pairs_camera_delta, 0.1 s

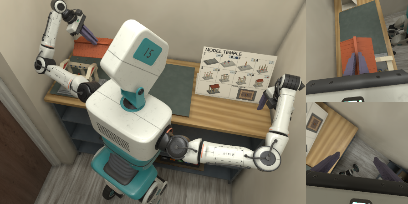R 532 81 1099, 7 59 81, 26 77 -59, 128. L -326 -340 1333, 50 48 72, -18 87 -46, 12. Base. Camera 2030, 2 -61 -79

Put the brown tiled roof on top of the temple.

R: position x=+0 y=+0 z=+0 | L: position x=-8 y=+5 z=-4 rotation rx=-0.6 ry=-0.3 rz=+0.4 grip=-12 | base forward=+0 left=+0 turn_left=+0.0
